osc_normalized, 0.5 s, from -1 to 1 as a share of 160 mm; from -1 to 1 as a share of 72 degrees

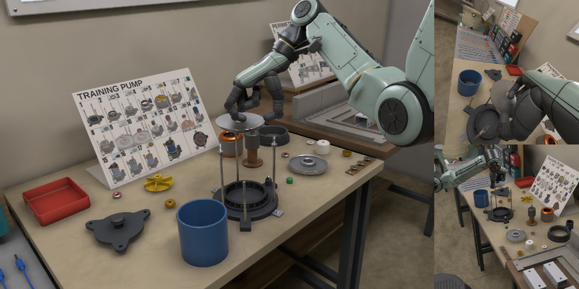R 535 23 225, -9 10 -99, 55 83 4, 23, tips 22 27 129, 22 84 131, 8 54 77, -13 51 68. Base. Camera -79 508 516, 78 -48 -40, -54 -84 -6

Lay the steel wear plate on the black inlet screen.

[0.014, -0.046, -0.471, -0.002, -0.002, 0.022, 0.86, 0.000, 0.000, 0.000, 0.000, 0.000, 0.000, 0.000, 0.000, 0.000, 0.000, 0.000, 0.000, 0.000, 0.000, 0.000]
